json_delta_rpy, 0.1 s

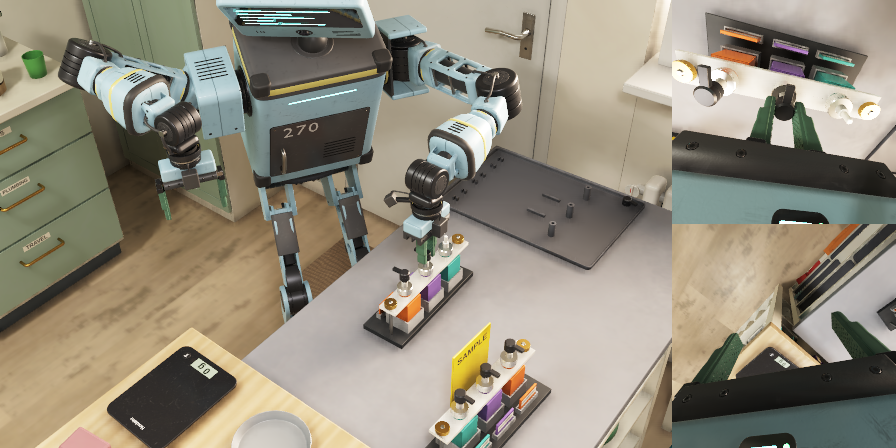R 403 -362 324, 0 0 -100, 0 100 0, 110. L 552 110 159, 1 0 -100, -54 84 0, 22. Base. Camera 1808 -423 1362, -75 20 -63, 30 95 -6

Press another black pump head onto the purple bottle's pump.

{"left": {"position": {"x": 0.8, "y": 0.1, "z": -0.8}, "grip": 0.30}}
